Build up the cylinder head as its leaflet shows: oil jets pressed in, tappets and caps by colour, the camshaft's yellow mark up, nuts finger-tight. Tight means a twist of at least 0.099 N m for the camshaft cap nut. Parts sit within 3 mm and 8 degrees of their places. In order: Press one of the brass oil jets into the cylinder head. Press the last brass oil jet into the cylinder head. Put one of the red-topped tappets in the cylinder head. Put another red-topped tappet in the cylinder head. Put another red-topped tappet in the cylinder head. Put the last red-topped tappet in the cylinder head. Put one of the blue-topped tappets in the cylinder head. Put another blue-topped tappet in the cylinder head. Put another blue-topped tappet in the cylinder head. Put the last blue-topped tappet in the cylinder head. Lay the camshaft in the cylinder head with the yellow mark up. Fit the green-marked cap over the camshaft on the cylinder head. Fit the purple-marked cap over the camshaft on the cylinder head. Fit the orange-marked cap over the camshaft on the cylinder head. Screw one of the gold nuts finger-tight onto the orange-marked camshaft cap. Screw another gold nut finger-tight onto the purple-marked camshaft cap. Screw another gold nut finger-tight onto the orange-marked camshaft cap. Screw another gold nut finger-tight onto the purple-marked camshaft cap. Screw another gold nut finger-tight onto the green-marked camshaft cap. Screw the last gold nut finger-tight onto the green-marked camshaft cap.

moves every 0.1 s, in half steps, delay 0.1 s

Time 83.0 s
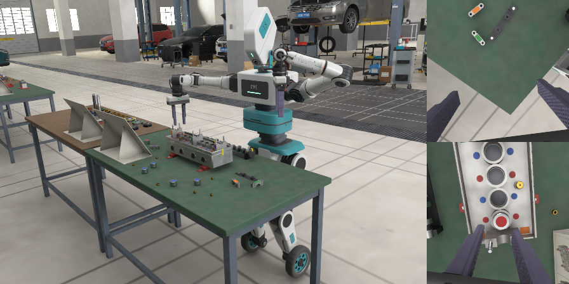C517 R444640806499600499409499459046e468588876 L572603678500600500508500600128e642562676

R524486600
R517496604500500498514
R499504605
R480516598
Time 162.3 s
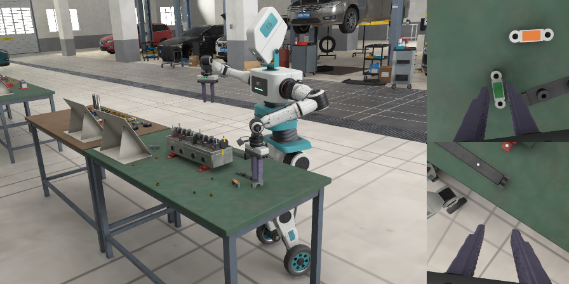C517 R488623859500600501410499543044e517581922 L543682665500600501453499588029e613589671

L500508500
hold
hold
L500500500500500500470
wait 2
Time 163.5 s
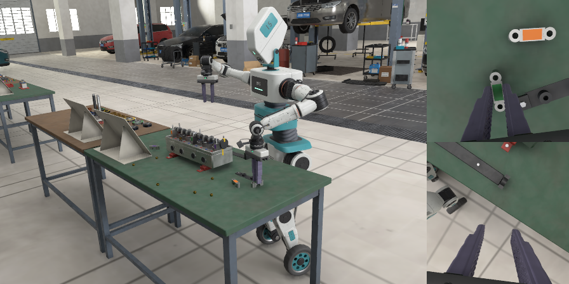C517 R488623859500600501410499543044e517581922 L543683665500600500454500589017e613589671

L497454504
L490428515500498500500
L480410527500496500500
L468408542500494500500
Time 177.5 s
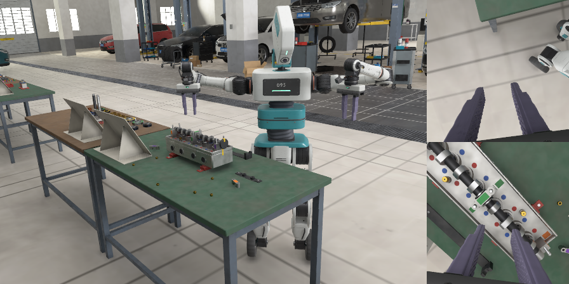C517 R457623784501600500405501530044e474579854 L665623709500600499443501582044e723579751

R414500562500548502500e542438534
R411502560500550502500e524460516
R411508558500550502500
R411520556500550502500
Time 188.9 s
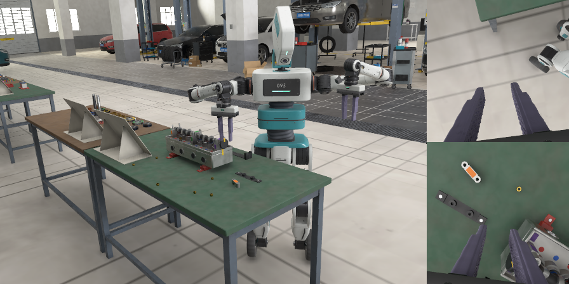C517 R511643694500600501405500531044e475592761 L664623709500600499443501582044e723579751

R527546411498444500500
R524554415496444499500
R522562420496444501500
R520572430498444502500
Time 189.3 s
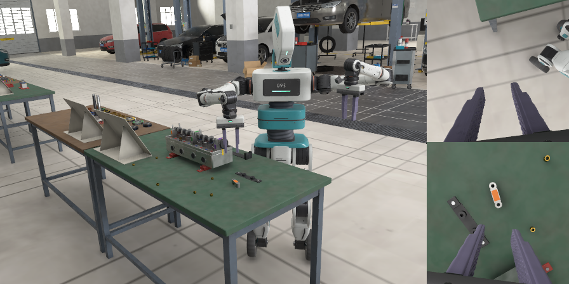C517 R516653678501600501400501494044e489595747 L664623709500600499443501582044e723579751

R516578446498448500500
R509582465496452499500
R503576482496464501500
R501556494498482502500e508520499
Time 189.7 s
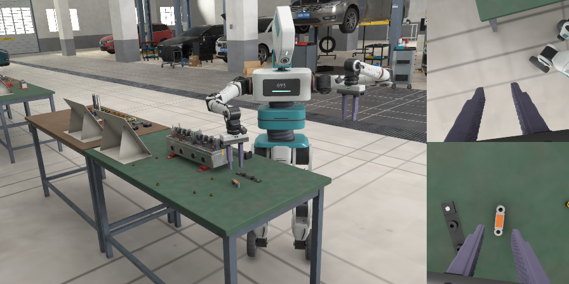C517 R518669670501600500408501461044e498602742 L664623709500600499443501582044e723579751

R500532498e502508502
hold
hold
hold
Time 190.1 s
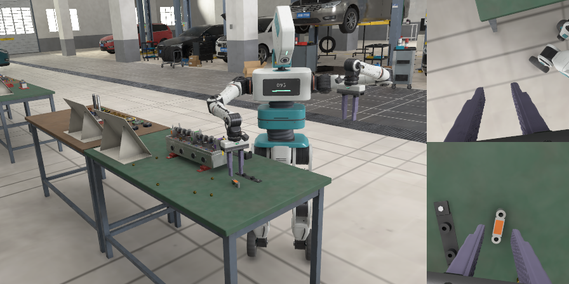C517 R518673670500600500409500459044e498603742 L665623709500600499443501582044e723579751

R500512500500502500500
R498526500500504500494
R498538502500504500500
R498542500500504500486
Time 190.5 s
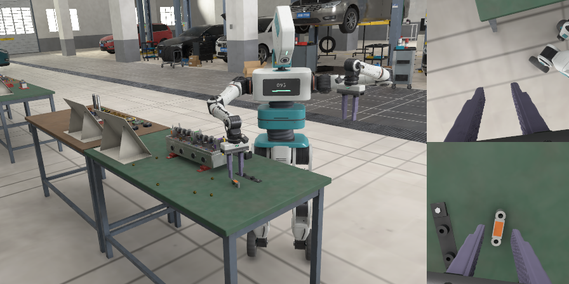C517 R518680670500600500408500461042e499605742 L665623709500600499443501582044e723579751

R500536500
R500522500
R500510500
hold
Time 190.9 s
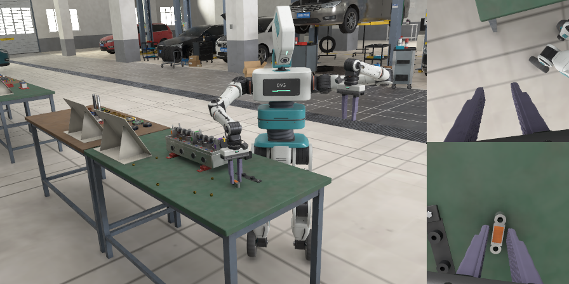C517 R518684670500600500408500462030e500608742 L665623709500600499443501582044e723579751

hold
R500500500500500500470
hold
hold
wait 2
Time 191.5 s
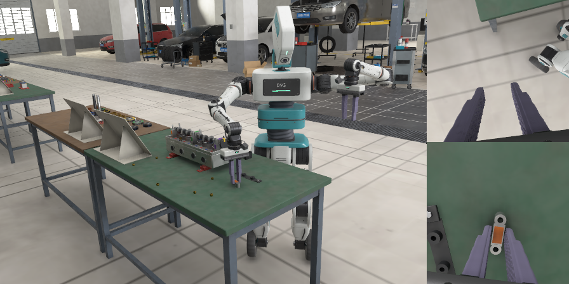C517 R518684670500600500408500462017e500608742 L665623709500600499443501582044e723579751

hold
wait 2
R500478500
R497452504500504500500
R492426515500512500500
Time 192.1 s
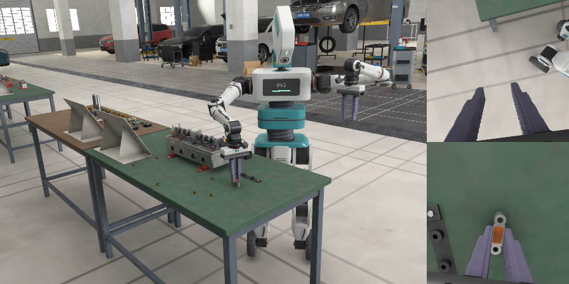C517 R517677671500600500407500464017e498606743 L665623709500600499443501582044e723579751

R486410528500518500500e455458518
R479408548500522500500
R471414562502522500500
R468422568502522498500
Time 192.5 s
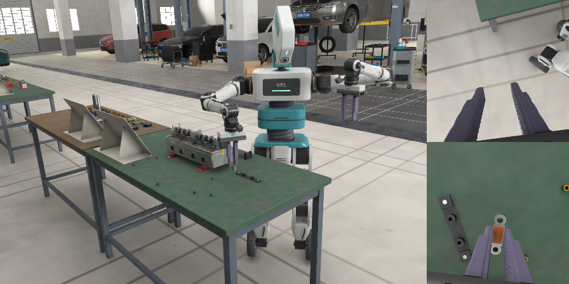C517 R512658681499600499402499479017e486598750 L665623709500600499443500582044e723579751

R466424570502524498500
R465428576502524498500
R465432578502522500500
R460440581502522500500
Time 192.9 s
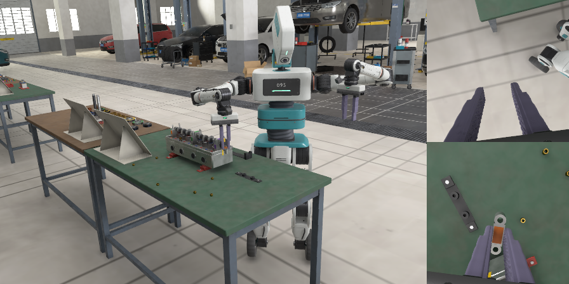C517 R505642698499600498400499496017e474593762 L665623709500600499443500582044e723579751

R459450587504524499500e452478570
R456460593504524499500
R456470597502522500500
R454484598502522500500
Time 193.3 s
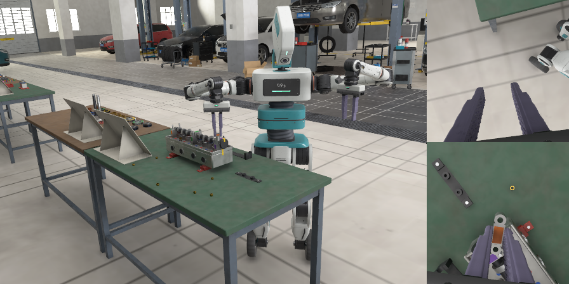C517 R496634718499600498401499514017e464590780 L664623709500600499443500582044e723579751

R454494598502524498500
R452498598502524498500
R448498598502522498500
R446500595502522498500
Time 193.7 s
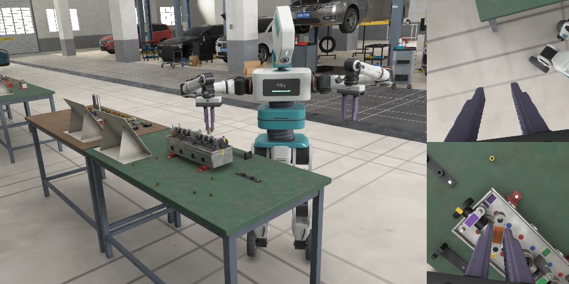C517 R486634737500600499404500529017e459590804 L664623709500600499443500582044e723579751

R444500593502524500500
R440500592502524500500
R439500590502522500500
R435500588502522500500
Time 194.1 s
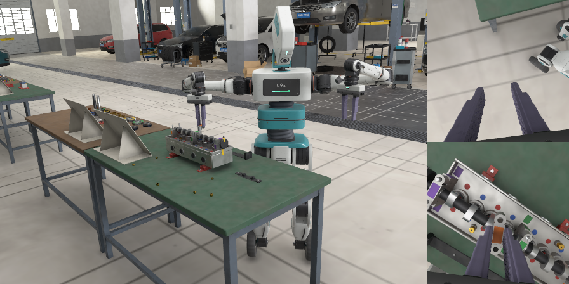C517 R474634757500600499411500545017e461588829 L665623709500600499443500582044e723579751

R433500585502522500500
R433500585502524500500e536498588
R435500586502524500500e541488581
R433500585502522500500e547466578
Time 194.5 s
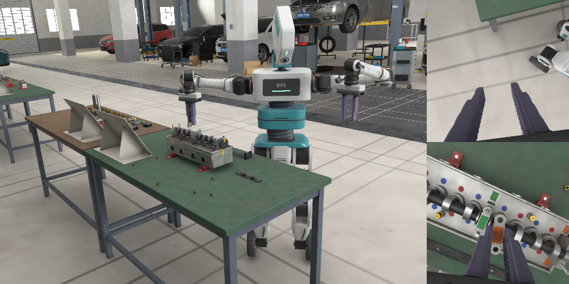C517 R460634777500600500420501560017e470586849 L664623709500600499443501582044e723579751

R433498585502522502500e547466565
R433498585500524502500
R431500585500522502500
R436502582502518500500
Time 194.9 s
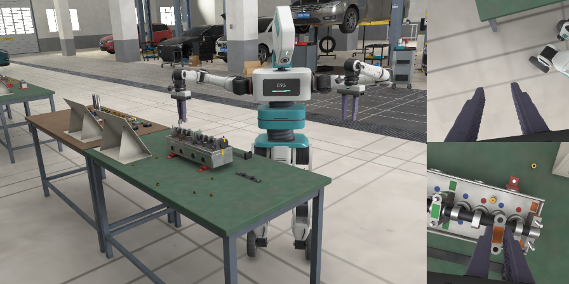C517 R445634796500600499432500573017e480581861 L665623709500600499443500582044e723579751

R443502573502514500500
R463512547502508502500
R483520522
R495516505
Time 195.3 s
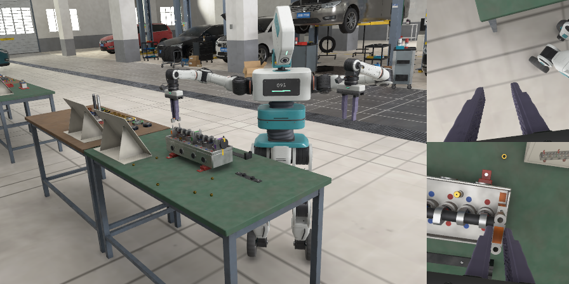C517 R437637807500600500437500577017e483580865 L665623709500600499443501582044e723579751

hold
R500500500
hold
R500500500
R500504498498500500500
R500508498498500498500
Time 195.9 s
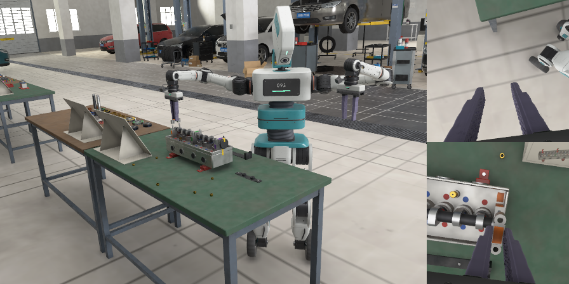C517 R437638807499600500437499577017e483581865 L665623709500600499443501582044e723579751

R500510500
R500510500
R500510500
R500510500
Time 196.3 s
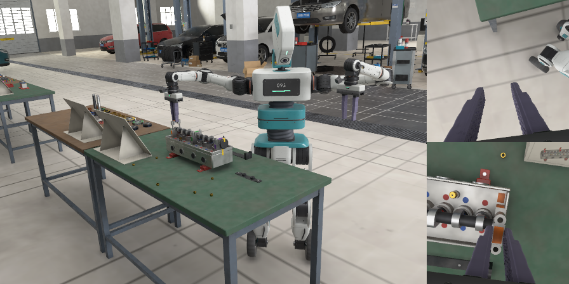C517 R437640807500600500437501577017e483581865 L664623709500600499443501582044e723579751

R500510500e500512502
R500508500e500512502
R500510500e502502502
R502510500
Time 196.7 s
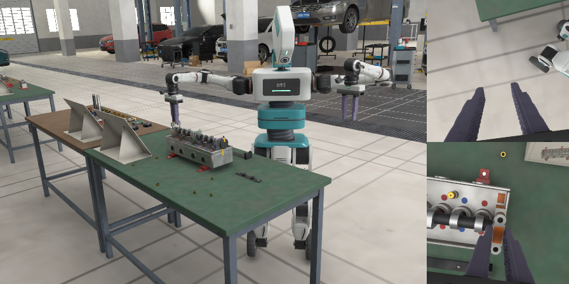C517 R437642807500600499437501577017e483582865 L664623709500600499443501582044e723579751

R502508500
R500508500
R500510500
R500510500
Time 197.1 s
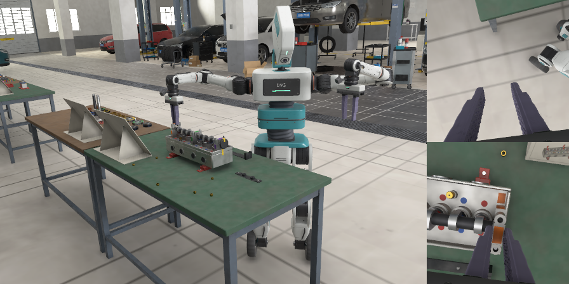C517 R437644807500600500437501577017e483583865 L665623709500600499443501582044e723579751

R500510500
R500510500
R500510500
R500508500
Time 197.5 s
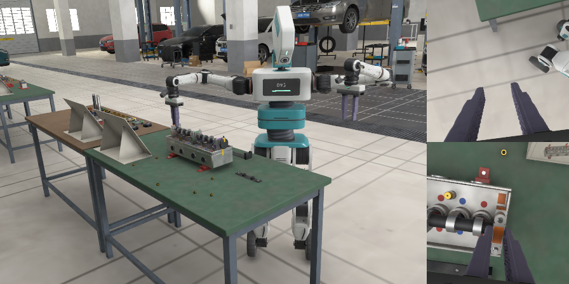C517 R437647807500600500436501577017e484583865 L665623709500600499443501582044e723579751

R500508500
R498512500
R500500500
hold
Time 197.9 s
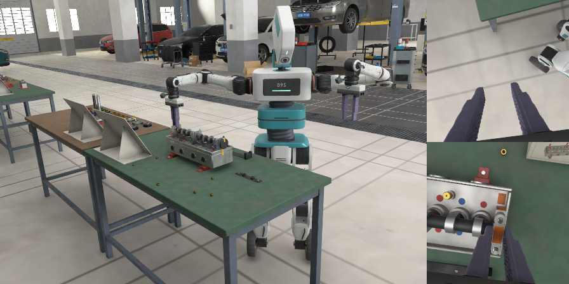C517 R437647807500600500436500577017e484583865 L665623709500600499443501582044e723579751

hold
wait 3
R498500500500500500510
R498500500500500500507
hold
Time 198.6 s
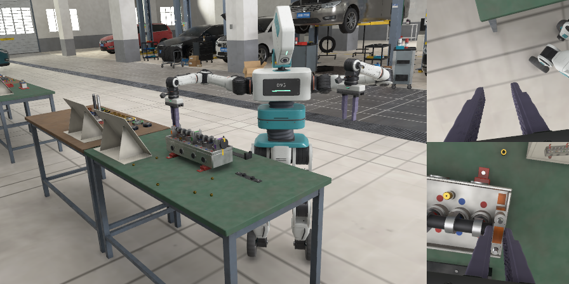C517 R437647807500600500437501577017e484583865 L665623709500600499443501582044e723579751

hold
hold
hold
R500498500
R498480498
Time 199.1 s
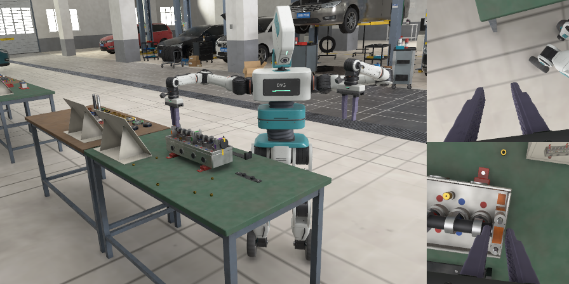C517 R437646807500600500437501577024e484583865 L665623709500600499443501582044e723579751

R491460491
R468458469497506504500
R441468443495514505503
R423484428493520509500
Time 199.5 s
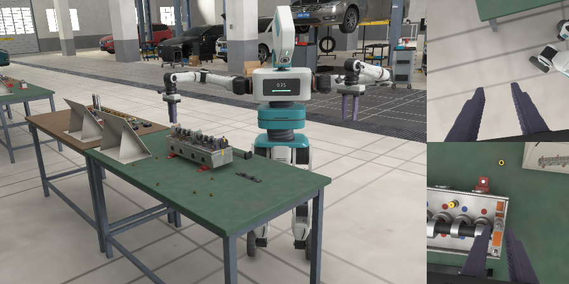C517 R429639800498600498441501580024e478581859 L665623709500600499443501582044e723579751

R418498424492526513505
R418508424492528515500
R416514423494528515503
R416524425494528515500
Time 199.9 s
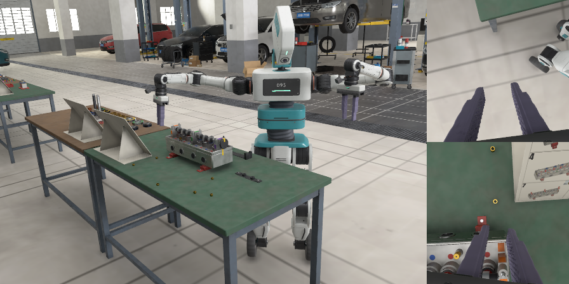C517 R409640782487599494460501592032e468583844 L665623709500600499443501582044e723579751

R418532426493528517500
R419538430495528520500
R421542432495528520500
R423550434495528518500
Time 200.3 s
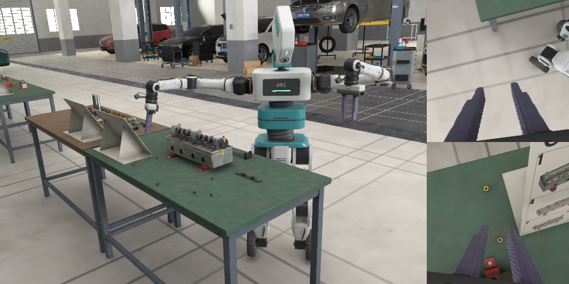C517 R394648769476597494478500597032e461587827 L665623709500600499443501582044e723579751

R426558439497528518500
R433566446499528520500
R442572453499528520500
R458578468499526518500
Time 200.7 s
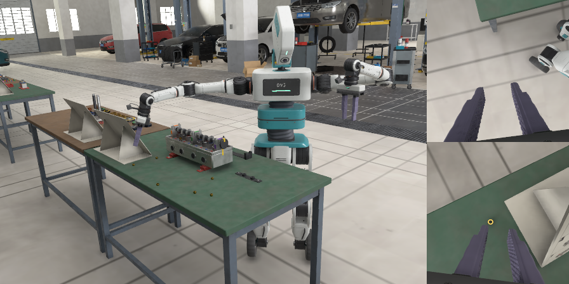C517 R380662757464593500499500600032e459594808 L665623709500600499443501582044e723579751

R472580482500522516500
R485564494499512510500
R494542499499504504500
R498520502
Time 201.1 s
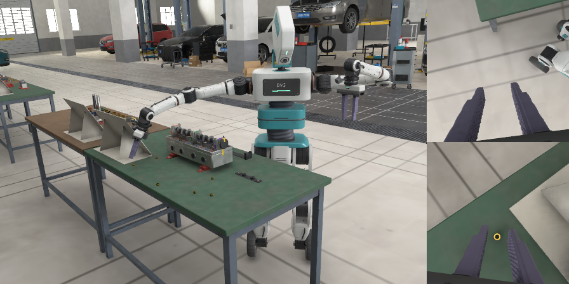C517 R376676754458591504510500600032e460600800 L664623709500600499443501582044e723579751

R500506500
hold
hold
R500480500
R503464494500498500500
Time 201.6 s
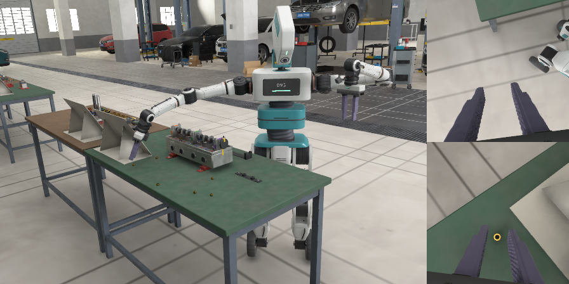C517 R376675754458591504509500600032e460600801 L664623709500600499443501582044e723579751

R521468467500486500500e497480508
R542480431500472500500
R551492414500466500500
R553498413500464500500
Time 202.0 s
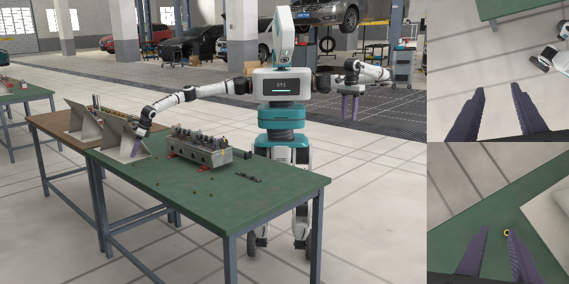C517 R382670744457590498495500600032e459597801 L665623709500600499443501582044e723578751

R555500411500464500500
R555500409500466500500
R555500409498466500500
R555500411498464500500
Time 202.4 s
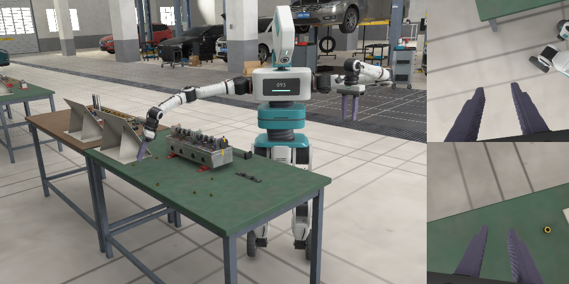C517 R395670722460590486466500594032e460599796 L665623709500600499443501582044e723578751

R555500411500464500500
R555500411500464500500
R555500411500464500500
R555500413500466500500e517502450
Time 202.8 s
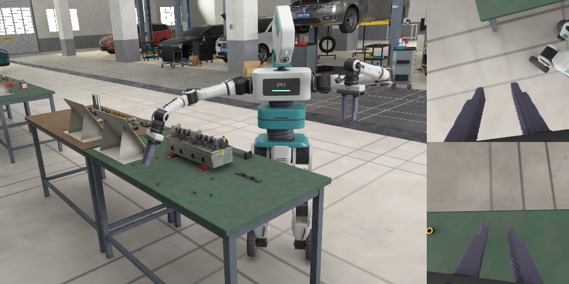C517 R405670705464590476444500583032e463601786 L665623709500600499443501582044e723578751

R557500411500466500500
R555500413498466500500
R549512426498468500500
R538524443500472500500
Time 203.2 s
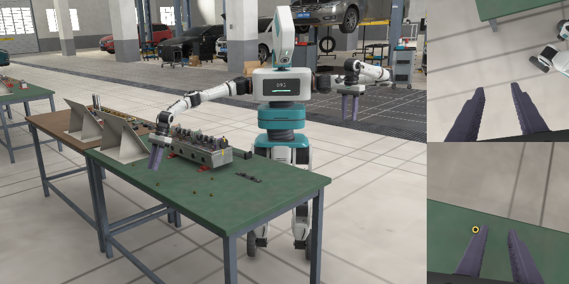C517 R417670686472590468425500566032e468602774 L665623709500600499443501582044e723578751

R521530467500484500500
R506526489
R500516500
hold
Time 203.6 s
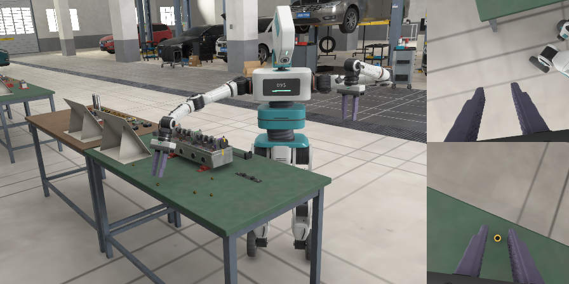C517 R421676680475591465419500558032e471605770 L665623709500600499443501582044e723578751

hold
hold
B500500501
B499500511
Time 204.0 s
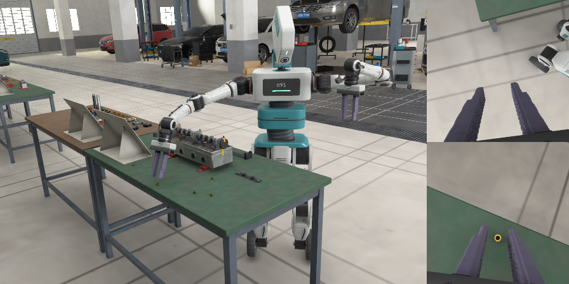C517 R421676679475590465419500558032e471605770 L665623710500600499443501582044e723579751

B497500529
R503498496 B496500545
R505498497 L504500503 B495500551
B496500547
